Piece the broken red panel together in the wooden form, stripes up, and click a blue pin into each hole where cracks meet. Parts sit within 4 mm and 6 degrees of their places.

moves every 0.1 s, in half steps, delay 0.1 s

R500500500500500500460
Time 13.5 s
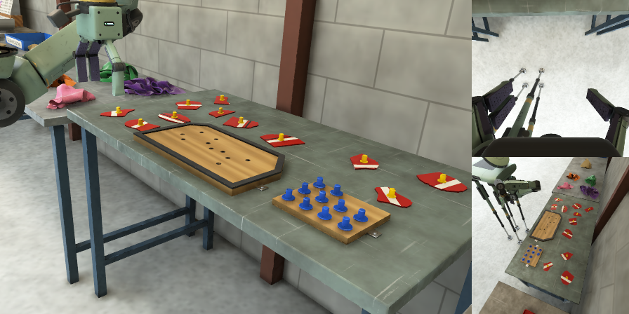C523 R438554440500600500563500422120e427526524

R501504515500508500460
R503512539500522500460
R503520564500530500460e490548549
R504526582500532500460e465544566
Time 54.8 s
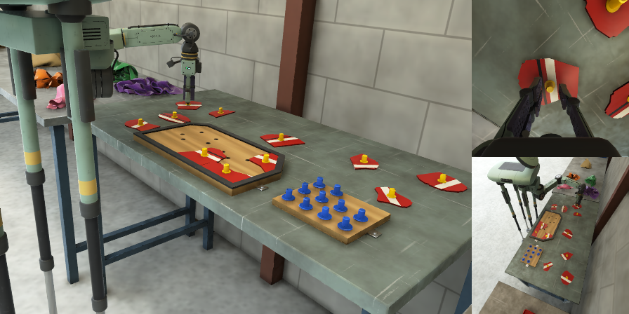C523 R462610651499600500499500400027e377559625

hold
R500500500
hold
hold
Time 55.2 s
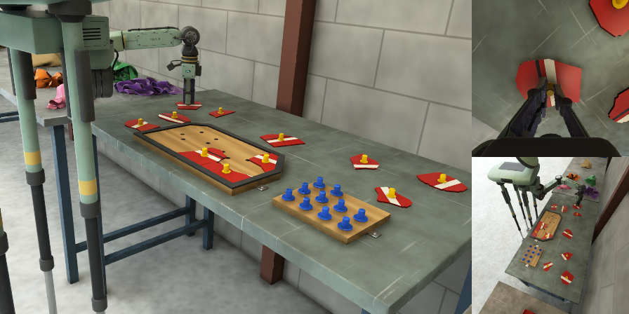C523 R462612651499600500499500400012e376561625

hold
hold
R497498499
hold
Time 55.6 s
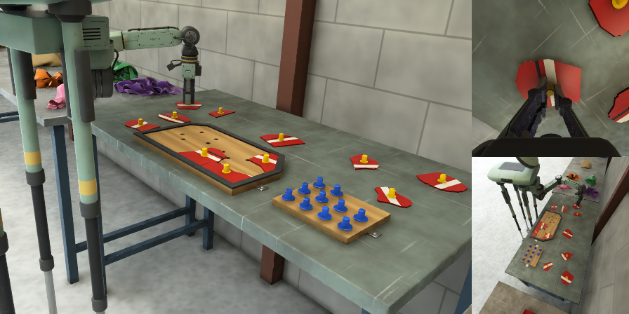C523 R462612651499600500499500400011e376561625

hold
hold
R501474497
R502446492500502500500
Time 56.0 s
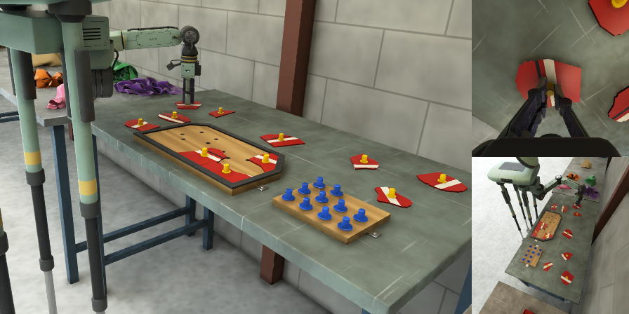C523 R462611651499600499499499400011e376561625

R506432469502510499500
R511436444500518500500e502464495
R513458420500522500500e503474496
R517480402498524501500e504484498
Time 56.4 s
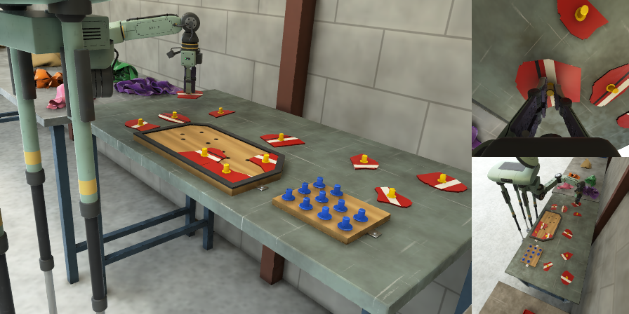C523 R464598642500600500490500401011e377555624

R517496393498522501500
R516500391498522501500
R513502390497522499500
R513502390497524499500e521494505
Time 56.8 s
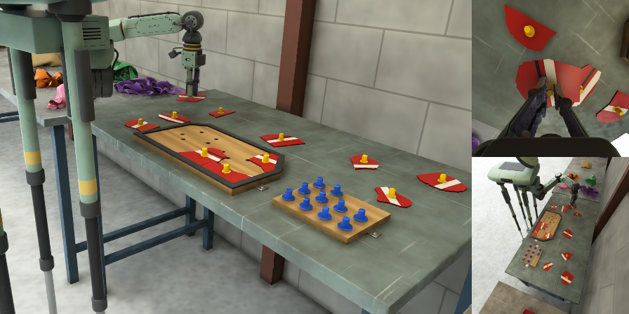C523 R467596620499600501473501404011e378552624

R512500391497522499500e530490504
R511500390498522501500e541486505
R510500392498522501500e544488506
R510500392498524501500e551486506
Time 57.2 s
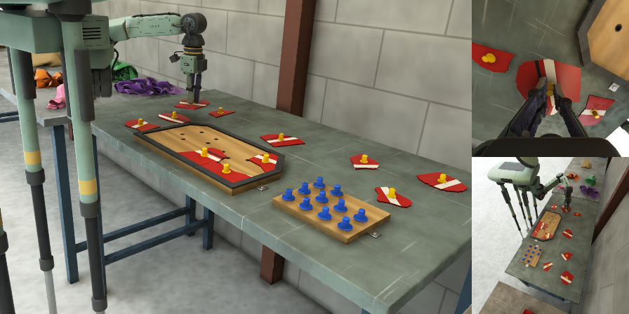C523 R470596596499600501457500410011e384550625

R507500391497522499500e556484504
R506500390497522499500e566482501
R504502391500522500500e574480498
R504500391498522501500e582476492
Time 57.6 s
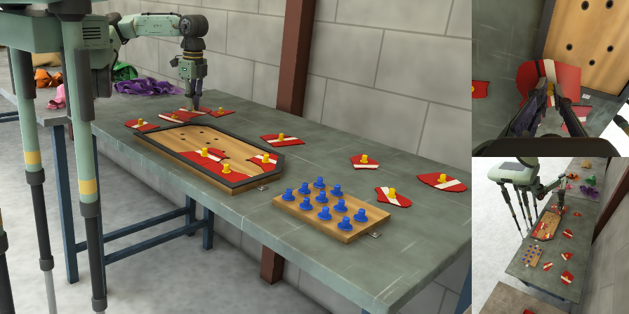C523 R471596573500600501443500418011e397546626

R502500390497524499500e587474485
R501500393497524499500e591472478
R502500390498522501500e604476473
R502502390498522501500e622502468
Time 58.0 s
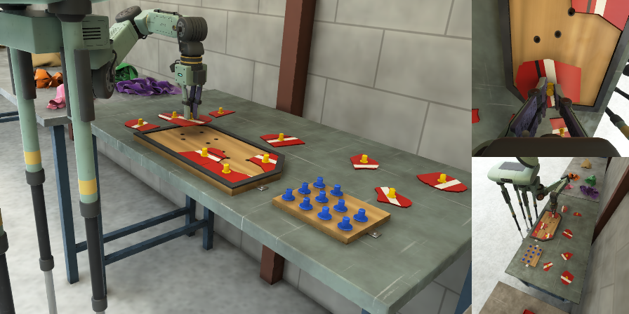C523 R471597550500600501429500429011e416540623

R499508398497522499500e614510463
R500516407497522499500
R500530436500514500500
R499540464500508500500
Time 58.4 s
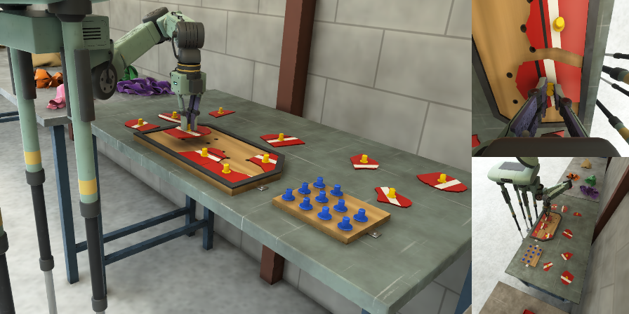C523 R471599529500600501419500441011e440539615

R499528485497504499500
R500510496
hold
hold
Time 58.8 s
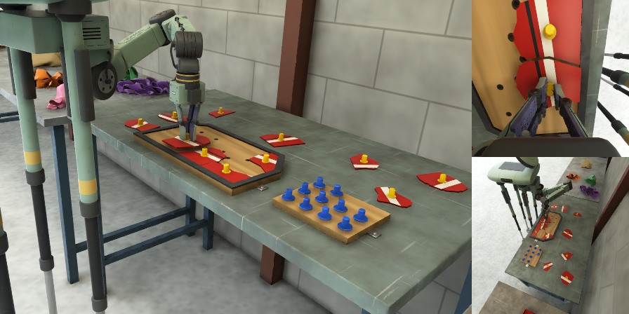C523 R471604526500600500418500443011e446540612

hold
hold
R503500501
hold
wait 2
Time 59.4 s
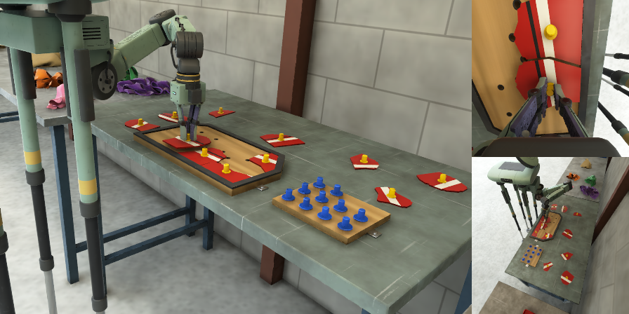C523 R472604526500600500418500443011e446540612

R500506500
R500512500
R500514500
R499512498
R498508496
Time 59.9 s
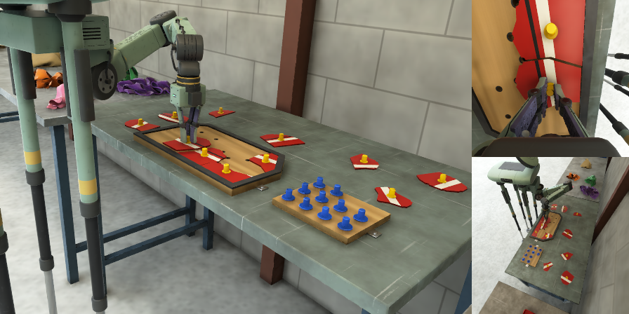C523 R472606526500600500418500443011e446541612

R500504496
R500502496
hold
hold
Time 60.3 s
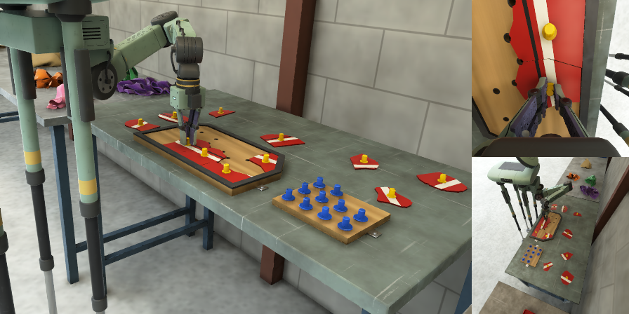C523 R471607525500600500418500443011e447541612

hold
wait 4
R500502500500500500512
hold
hold
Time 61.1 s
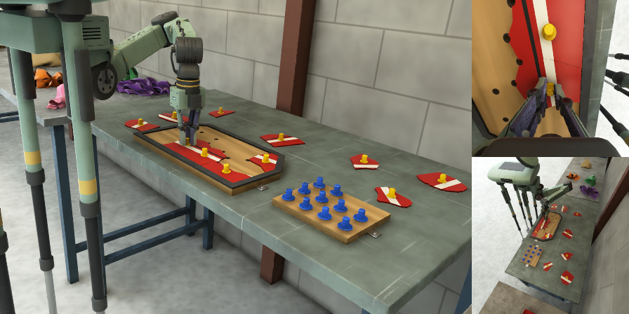C523 R471608525500600500418500443016e447541612

hold
R500486500
R500460504
R505450527500498500511
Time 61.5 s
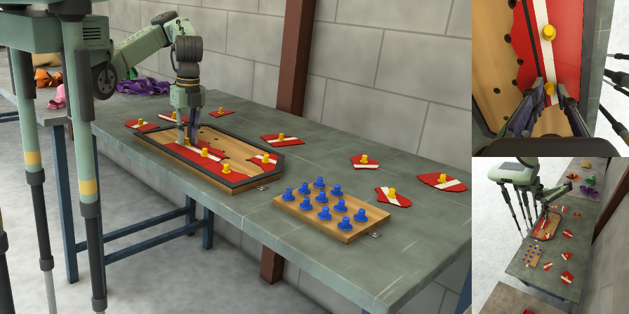C523 R471605525500600500418500443023e447541612

R514462559e443504533
R521480584e426520544
R524492599500498500500e422534545
R525498605e422536540
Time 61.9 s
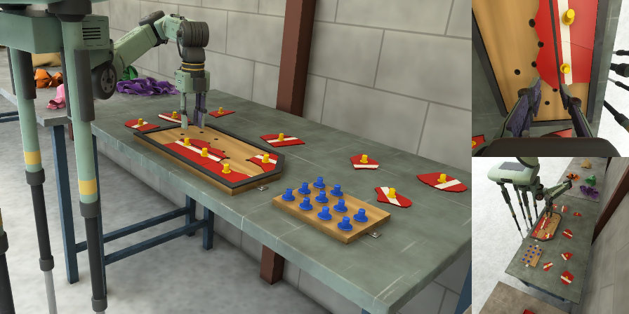C523 R475598539500600499418499442034e436542618

R524500603502498499500
R524500603503498501500
R525502605
R526502607502498499500e444524514
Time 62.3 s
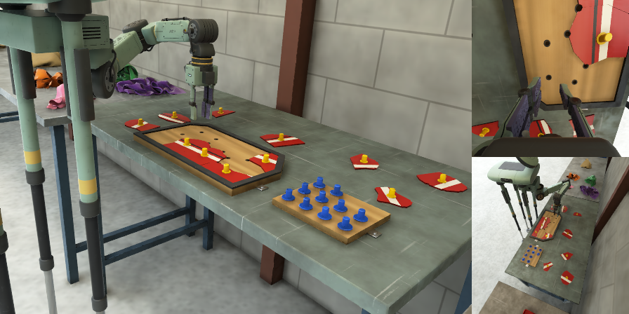C523 R480598561500600499419499441034e420550626

R525500605502498499500e442496506
R525500605502498499500e447476499
R525500605503498501500e462486500
R526500607502498499500e474506503
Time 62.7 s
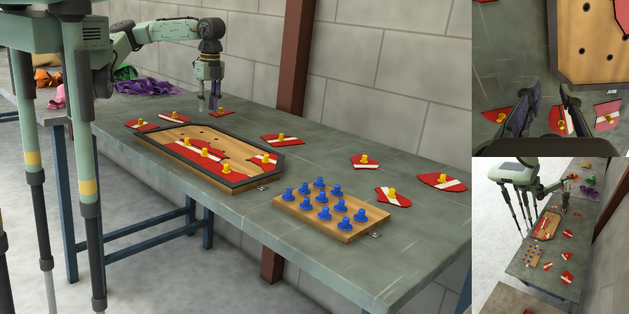C523 R485598583500600499420499440034e408551627

R526500607502498499500e484514504
R526500607502498499500e490512503
R527502604502498499500e496508502
R525506600502498499500e503506501
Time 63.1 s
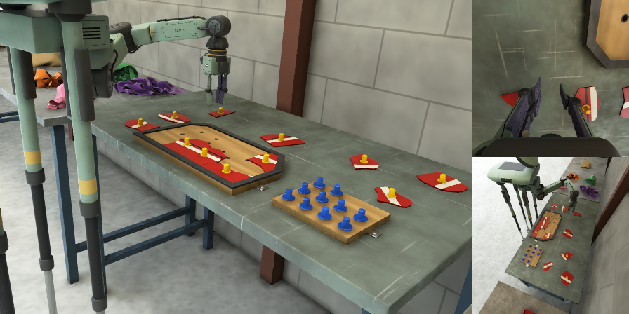C523 R490598606500600499421499439034e404553628

R523510597502498499500
R519520576502498499500
R515534553503498501500
R509534529503498501500
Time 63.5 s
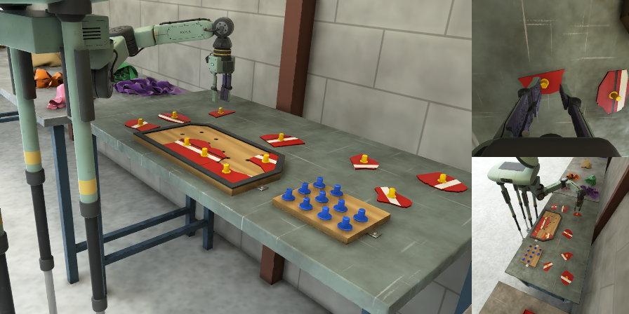C523 R494601625500600499422499437034e405556628

R504518512
hold
hold
R502520499500500500493
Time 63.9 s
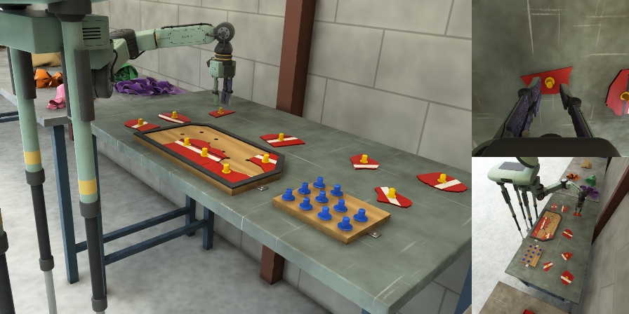C523 R494605627499600500422500437034e406558629

R500540500500500500489e496514502
R499540498
R499522498500500500470
hold
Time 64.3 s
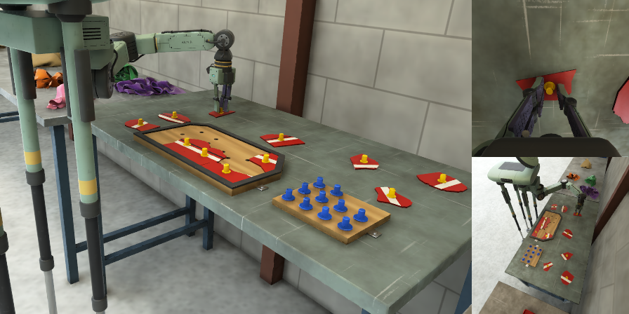C523 R494611627499600500422499437022e405561629

hold
R500498500
hold
hold
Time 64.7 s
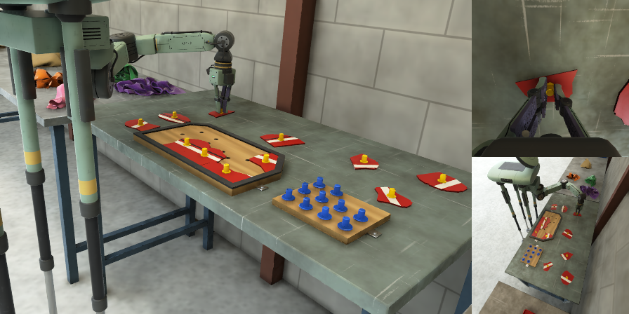C523 R495612627499600500422499437012e405561629

hold
R501472497
R501446493500498500500
R498438480502484499500
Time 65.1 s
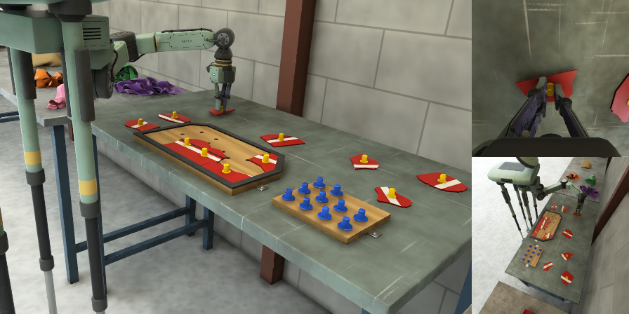C523 R495608627500600500423500437011e405561629

R496446463500468500500e499462494
R496462446500462500500
R497474431500460500500
R498488424498460501500
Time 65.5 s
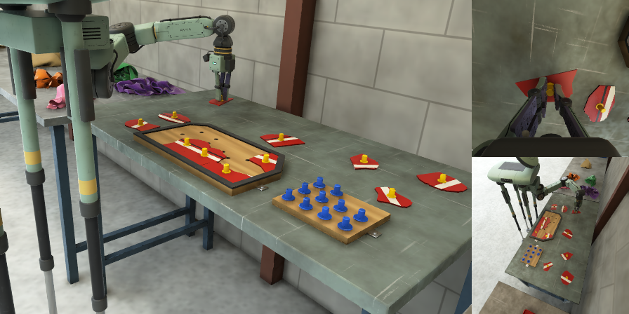C523 R494597617500600501439501421011e406553628

R497496422498462501500e509480495
R497500422500460500500e511478494
R496500420500460500500e512478493
R497500422497462499500e517482493
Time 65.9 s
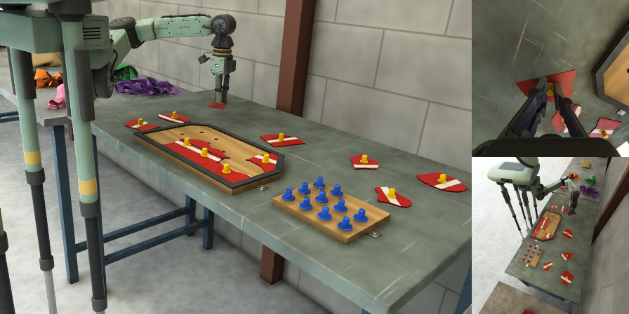C523 R493597601500600501465501406011e408549627

R496500420497460499500e519478492
R495500423498460501500e520474491
R495500423500460500500e523470488
R497500422500460500500
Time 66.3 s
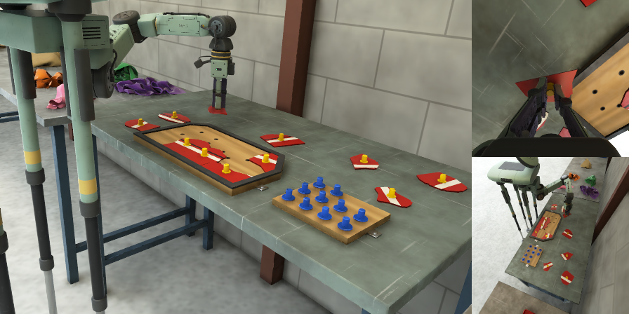C523 R492597584500600500493500400011e412543625

R496500420498460501500e537488489
R497500422497462499500e542504493
R497504422499460498500e545504491
R496512429500460500500e549516494
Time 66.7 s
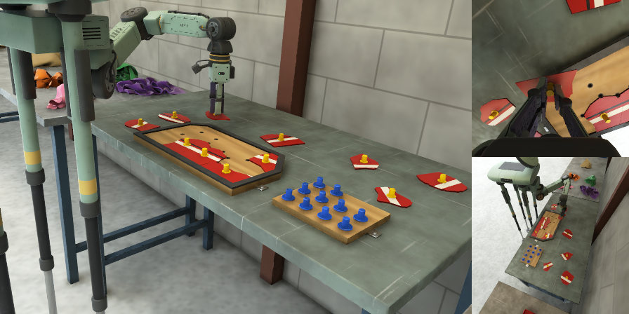C523 R492597567500600500522500403011e419540623

R496522438498462501500e546518493
R498532458498472501500
R499534478500484500500
R501522493
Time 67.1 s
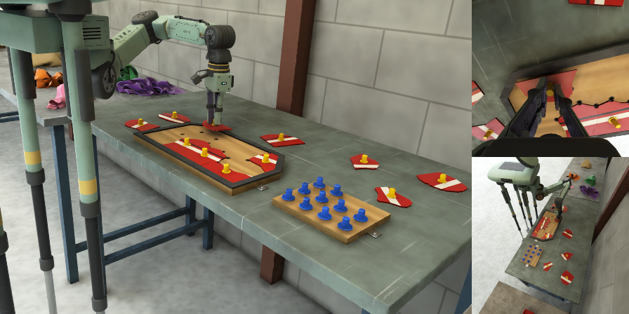C523 R491602555499600500545500411011e429542621

hold
hold
hold
R497506499
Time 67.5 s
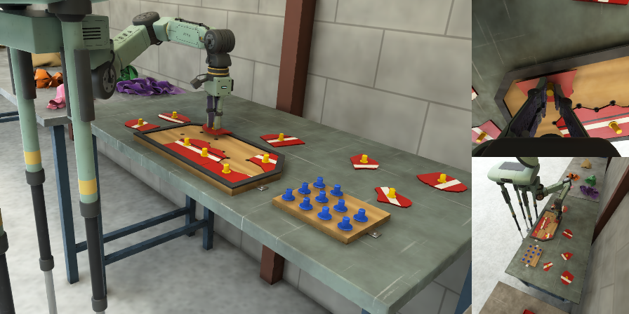C523 R491604555500600500546500411011e430543621

R497512499
R500514500
R500510500
R501508502
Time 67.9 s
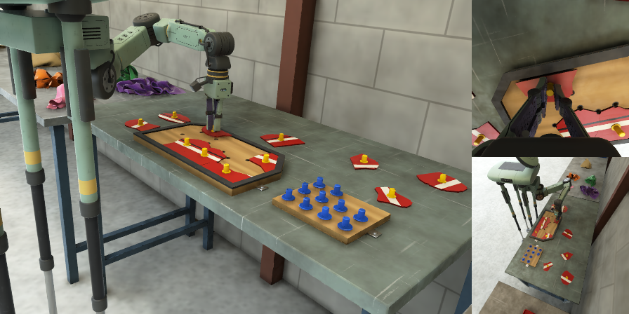C523 R491606555500600500546500411011e430544621

R504506503
R504502503
hold
hold
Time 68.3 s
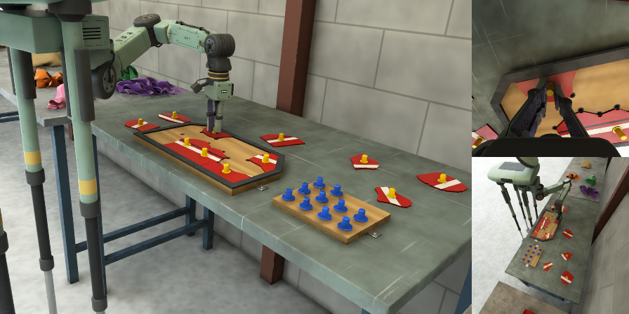C523 R491607555500600500546500411011e430545621

R500500500500502500512
hold
hold
hold
R500496500
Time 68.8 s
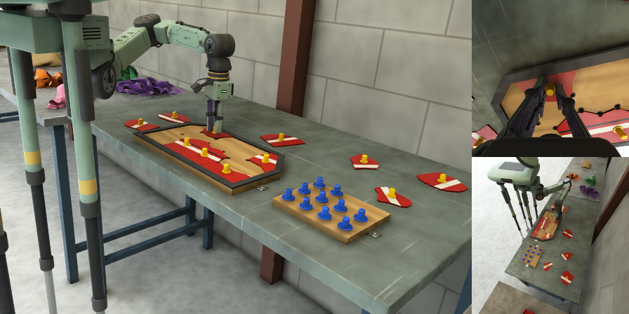C523 R491607555500600500545500411023e430545621

R500478500
R500456500
R500446500
R500448500
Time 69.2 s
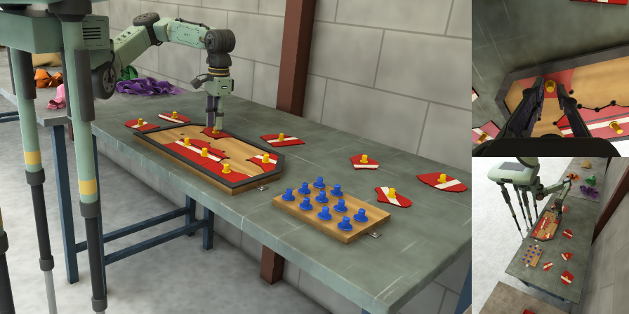C523 R491603555500600500545500411023e430543621

R500470500
hold
R500500500
hold
hold
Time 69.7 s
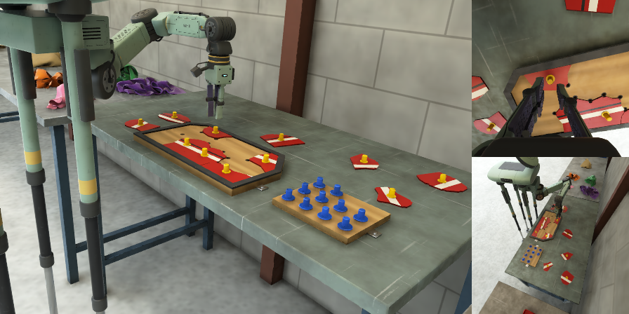C523 R491595555500600500545500411024e429541620

B500498500
B499494499
B499490497
B499485496
B498481495
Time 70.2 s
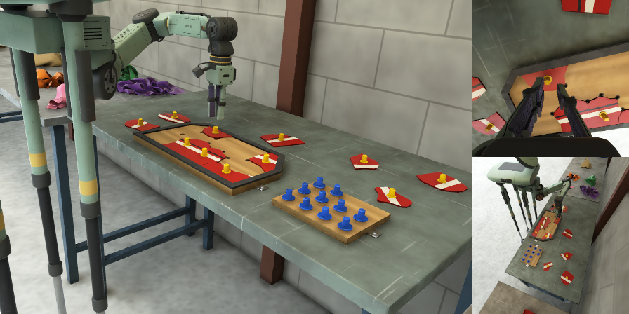C523 R493595553500600500545500411024e431541618

B498477494
B497474493
B497470493
B497467492
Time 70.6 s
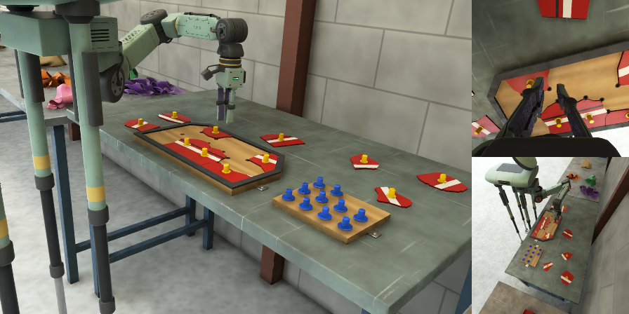C523 R501595544500600500543500410024e440541610

B496465491
B496463490
B496460490
B496458490
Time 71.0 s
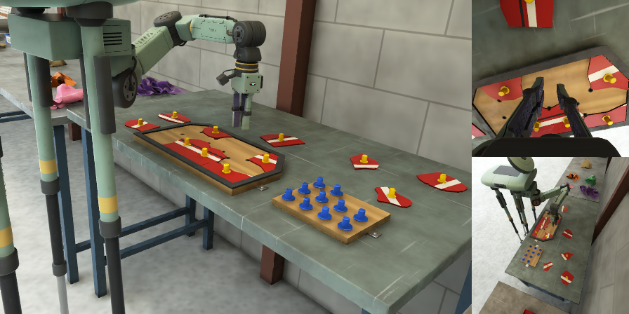C523 R512595530500600500541500409024e453541597

B495457489
B495456488
B495456489
B496455489
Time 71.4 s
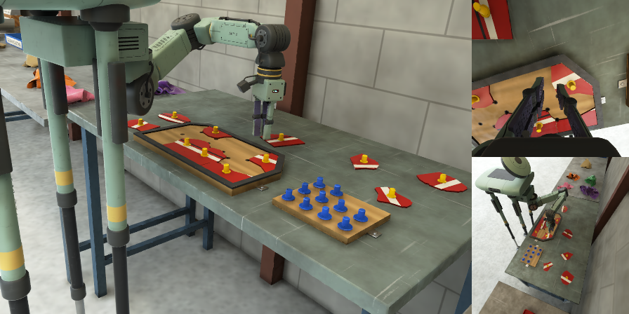C523 R526595511500600500538500407024e469541581

B496456489
B495458489
B495459489
B496459489
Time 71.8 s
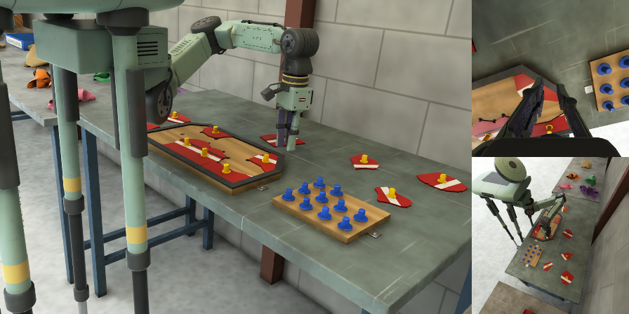C523 R540596492500600500535500406024e485541564

B496461490
B496464491
B497468492
B497470493
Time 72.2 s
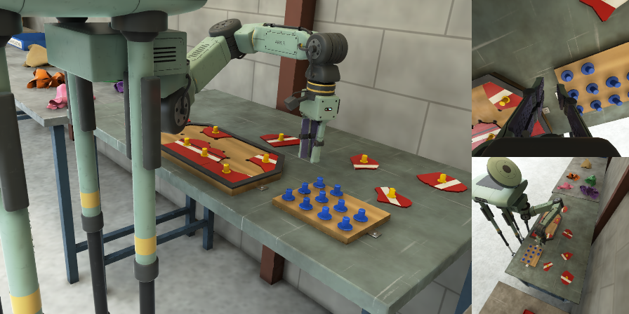C523 R551596475500600500532500405024e499541548

B497473493
B498477494
B498481495
B498485496
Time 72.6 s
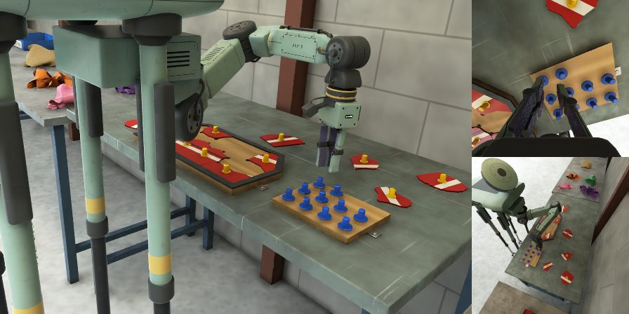C523 R559595462500600500530500405024e508540537

B499489497
B500493498
hold
hold
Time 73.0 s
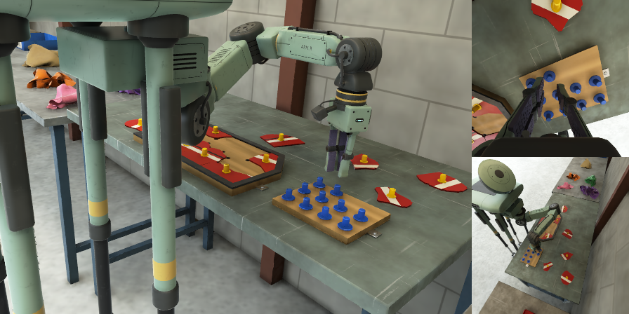C523 R562595457500600500529500404024e512540532

hold
hold
hold
R524500510500490500500
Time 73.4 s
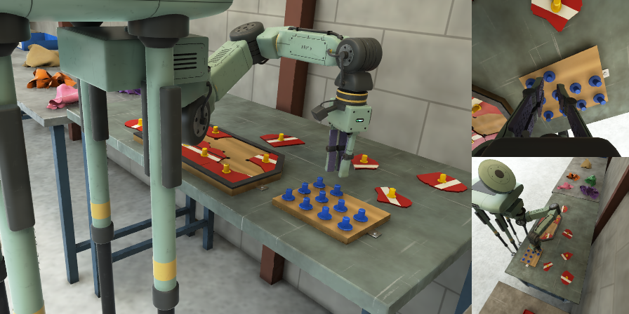C523 R562595457500600500529500404024e512541532

R547500520500482500510
R567502527500478500500
R582502533500478500500
R592504536500478500500e529500482
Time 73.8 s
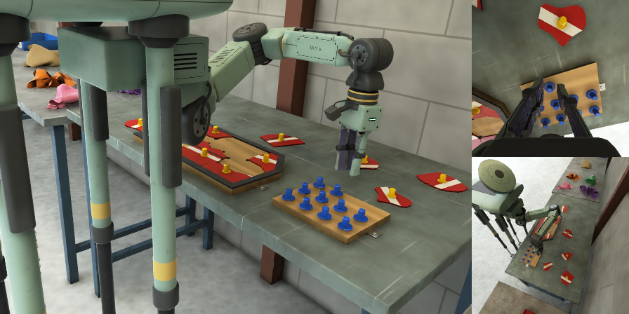C523 R571596460499600500539500408027e515541531

R596504539502478499500
R599502540501478497500
R596504539501480497500
R596504539502478499500e542504468
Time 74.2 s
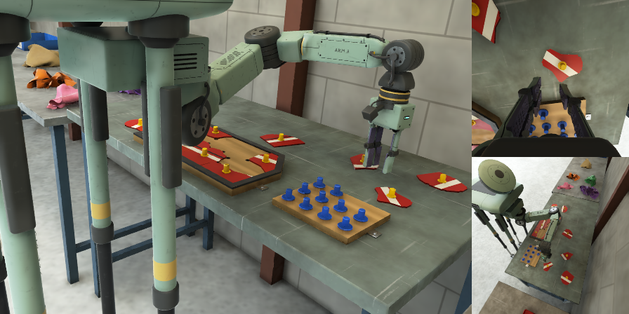C523 R592596469499600500554500416033e522542526

R596504539502478499500
R599502540501478497500
R599504540501478497500
R599504540501478497500e555514445
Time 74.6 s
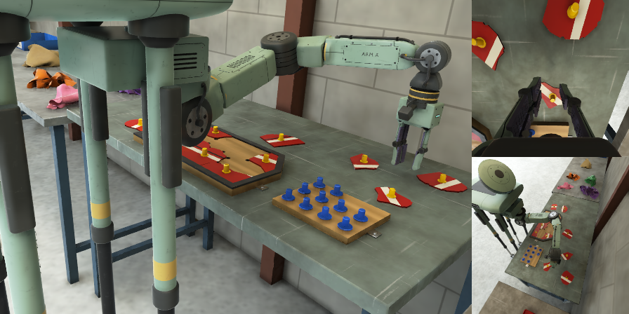C523 R612597477499600500567501426034e533545518

R598504538501478497500e556514436
R595508537501478497500e559518425
R583516532502480499500e557526417
R563528525504478498500e544526431
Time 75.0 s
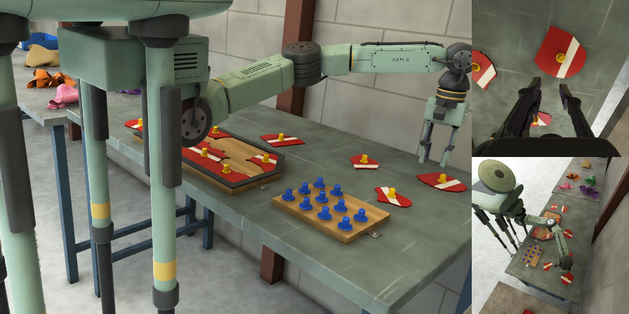C523 R633598486499600499578500437034e546549504

R540536515503480496500
R521526509501488497500
hold
hold
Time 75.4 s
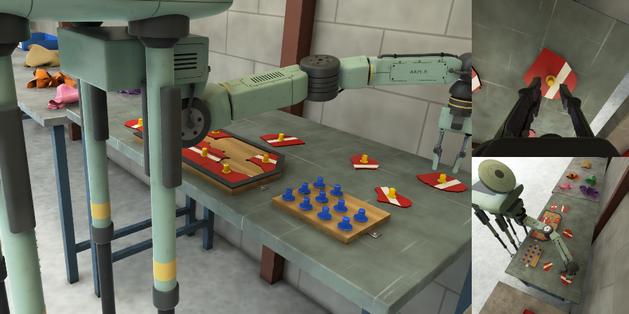C523 R642604490499600499586501448034e553554493

R500498500502500499500
R500502500502498499494
R501522502
R502540504500500500490
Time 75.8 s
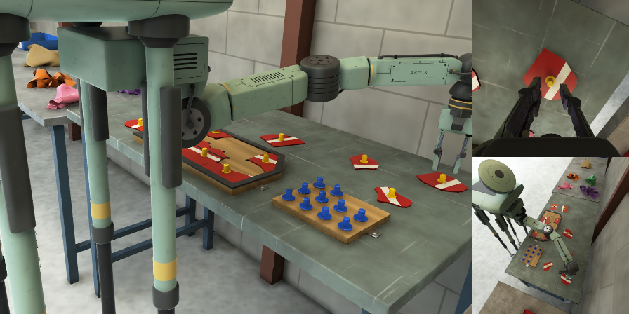C523 R642604490500600500586500449033e553554493

R502538504
R501524502500500500477
hold
R500500500
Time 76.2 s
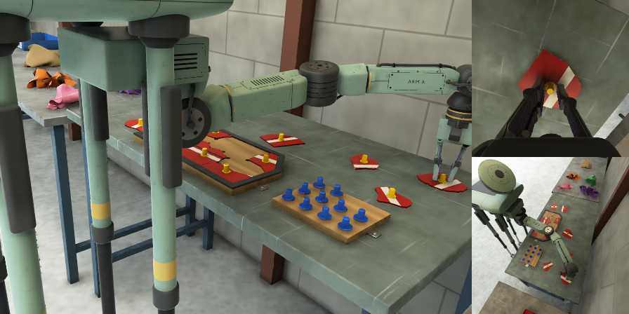C523 R643611491499600500586501449020e553557495

hold
hold
hold
R498472501
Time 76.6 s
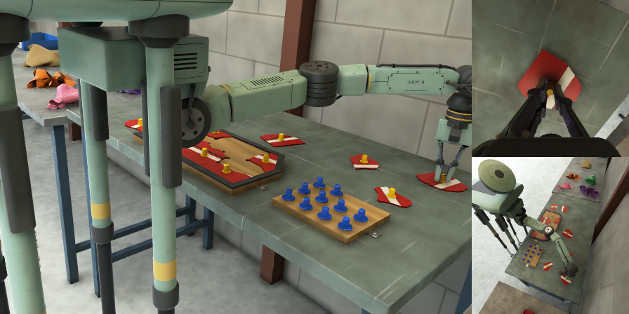C523 R643611491500600500586500449012e553557495

R490446503500502500500
R470432507500510500500e476458531
R450434516500520500500e455454561
R425456525498524501500e436464587
